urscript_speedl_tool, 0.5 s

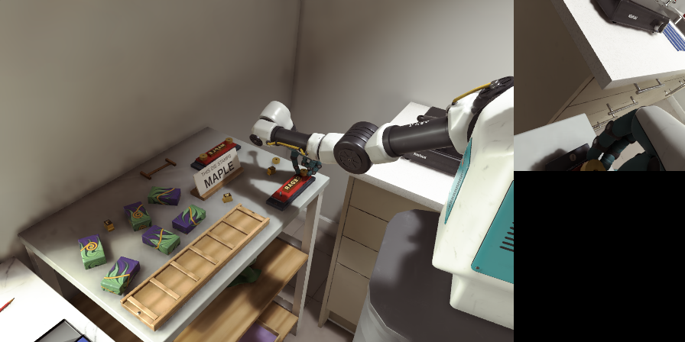R 180 750 1072, 0 100 0, 100 0 -2, 19, tips 15 30 124, 23 64 125, 6 63 125, -10 43 56, -22 42 51. Base. Camera 1654, 2 58 82, 100 -4 0

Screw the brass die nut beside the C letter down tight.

speedl(in_tool([0.002, 0.001, -0.014, 0.00, 0.00, -0.71]), a=5)
rq_move(183)
set_thumb([-0.005, -0.027, 0.006])
set_index([0.001, 0.019, 0.004])
set_middle([0.000, 0.016, 0.004])
set_ring([0.000, 0.000, 0.000])
set_little([0.000, 0.000, 0.000])
set_base([0.000, 0.000, 0.000])
